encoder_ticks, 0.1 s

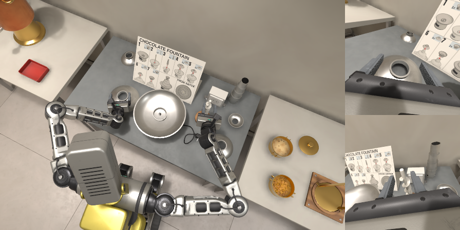R joints 91 78 -78 120 46 -47 -126, 545 -312 266, 94 10 -34, 10 -99 -1, 43. L joints 103 35 -125 116 20 -86 -60, 551 203 100, 87 31 -37, 33 -94 0, 98. Torso joints 223. Base. Camera 81 -235 1263, 35 9 -93, 27 -96 1
3079,2939,1158,3418,2574,1510,612,43,3217,2447,621,3369,2277,1072,1368,98,223,0,0,2048

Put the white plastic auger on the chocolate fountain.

3065,2901,1153,3374,2554,1525,614,39,3217,2447,621,3369,2277,1072,1368,98,223,0,0,2048
